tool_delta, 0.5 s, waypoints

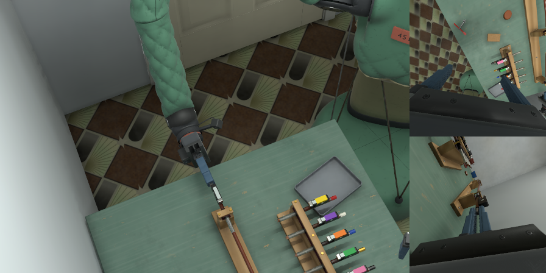R -84 1615 761, 37 0 -93, -14 -99 -6, 8. L 386 1377 455, 0 100 0, -96 0 27, 110. Camera 1693, -5 87 48, 100 6 0

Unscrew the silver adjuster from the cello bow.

R501500498499501387498 L500500500500500500500
